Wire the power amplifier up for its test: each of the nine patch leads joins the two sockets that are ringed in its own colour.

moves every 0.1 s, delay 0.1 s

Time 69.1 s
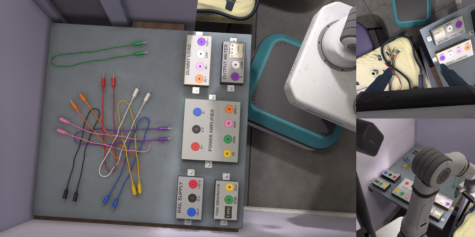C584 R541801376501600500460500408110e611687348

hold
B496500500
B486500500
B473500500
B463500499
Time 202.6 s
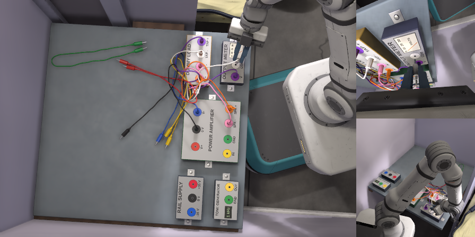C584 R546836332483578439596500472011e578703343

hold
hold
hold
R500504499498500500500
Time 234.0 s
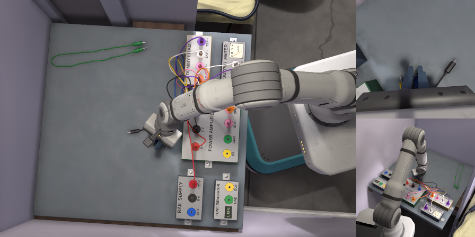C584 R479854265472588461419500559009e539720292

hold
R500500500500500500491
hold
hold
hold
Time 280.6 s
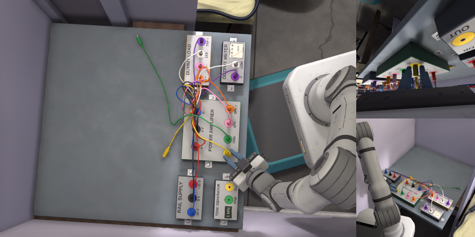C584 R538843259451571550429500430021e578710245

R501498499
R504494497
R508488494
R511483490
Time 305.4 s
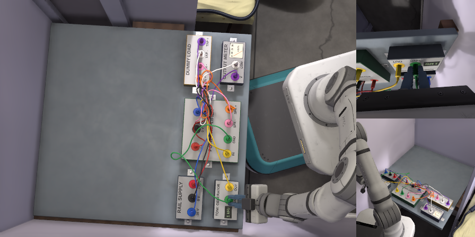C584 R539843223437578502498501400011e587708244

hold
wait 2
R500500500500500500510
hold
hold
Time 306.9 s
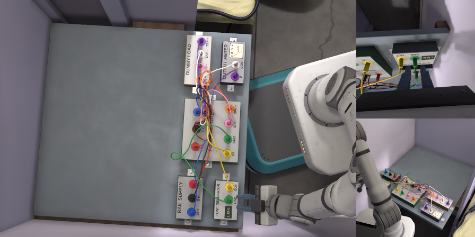C584 R545833223436577501499500400021e595700252

R506450500496500502500
R507451500499501498500
R507457500502501493500
R505466500504501488500
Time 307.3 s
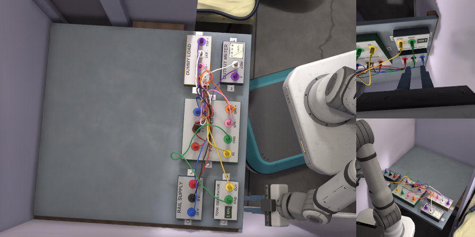C584 R548813223435576496499494400021e604690272

R506475500504501485529
R506484500503500484500
R505491500501499484500
R504498500501499486500
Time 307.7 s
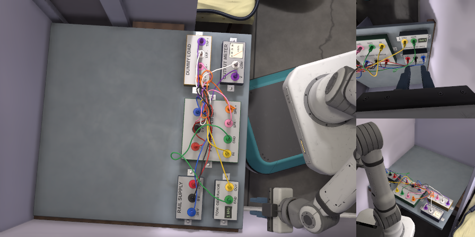C584 R551802223452588500497499400028e608687284

R503503499501499490500
R502504499501499494500
hold
hold
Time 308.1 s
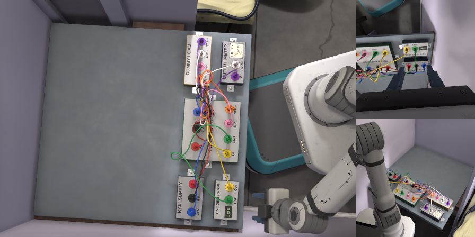C584 R552802223466594501498500400050e607687285

hold
hold
hold
hold
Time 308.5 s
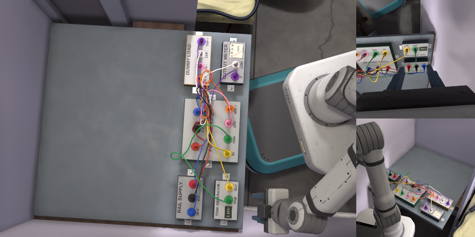C584 R552802223467594501498500400050e606687285

hold
hold
hold
hold
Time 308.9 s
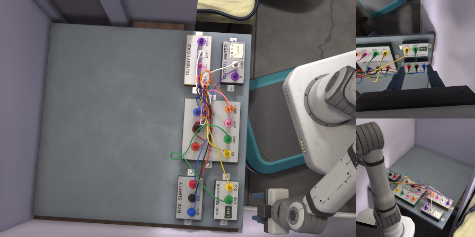C584 R552802223466594501498501400050e606687285

done
